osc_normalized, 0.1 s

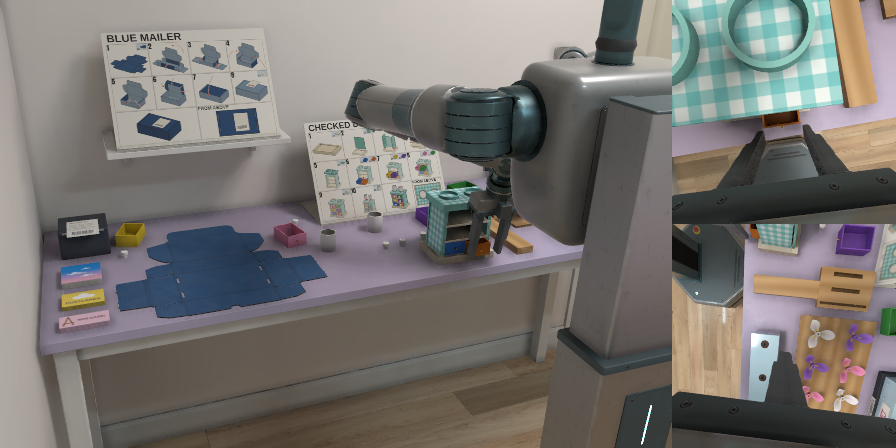R 569 -325 218, 0 0 -100, 100 -2 0, 0. L 431 -37 46, 19 0 -98, 0 -100 0, 63. Base. Camera -877 820 762, 87 -30 -39, -33 -95 1

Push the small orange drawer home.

[0.000, 0.000, 0.000, 0.000, 0.000, 0.000, 1.00, 0.000, 0.000, 0.000, -0.004, -0.008, 0.000, 0.02, 0.000, 0.000, 0.000]
